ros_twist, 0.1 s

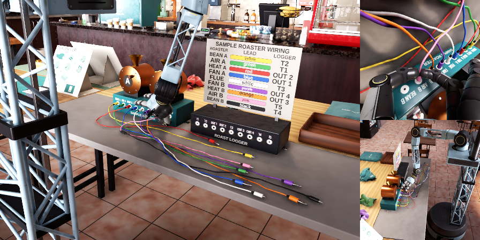R 622 145 45, 41 57 -71, -10 80 59, 0, tips 0 -14 158, 30 118 162, 0 9 160, -30 118 162. Base. Camera -430 -819 586, 73 58 -36, 62 -78 3

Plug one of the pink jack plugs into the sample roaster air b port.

twist: {linear: {x: 0.031, y: 0.003, z: -0.002}, angular: {x: 0.00, y: 0.00, z: 0.00}}
gripper: {position: 0.000}
thumb: {thumb_x: 0.000, thumb_y: -0.005, thumb_z: 0.016}
index: {index_x: 0.000, index_y: -0.021, index_z: 0.017}
middle: {middle_x: 0.000, middle_y: 0.020, middle_z: 0.016}
ring: {ring_x: 0.000, ring_y: -0.031, ring_z: 0.023}
cmd_vel: {linear: {x: 0.000, y: 0.000}, angular: {z: 0.00}}
